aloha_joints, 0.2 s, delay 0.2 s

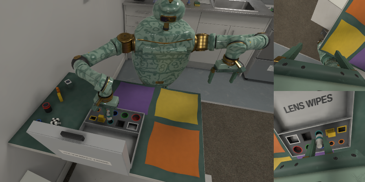R joints 94 57 -70 99 -140 128 10, 535 -329 100, -1 0 -100, -26 -97 0, 24. L joints 136 64 -97 125 156 -123 105, 410 275 208, 0 0 -100, 0 -100 0, 110. Torso joints 201. Base. Camera 1104 -216 798, -73 4 -69, 4 100 1
[2.372, 1.123, -1.696, 2.182, 2.717, -2.154, 1.827, 1.00, 1.641, 1.000, -1.220, 1.727, -2.435, 2.232, 0.167, 0.22, 0.201, 0.000, 0.000, 0.000]

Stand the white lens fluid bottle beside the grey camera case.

[2.372, 1.123, -1.696, 2.182, 2.717, -2.153, 1.826, 1.00, 1.591, 0.998, -1.208, 1.733, -2.436, 2.181, 0.197, 0.00, 0.201, 0.000, 0.000, 0.000]
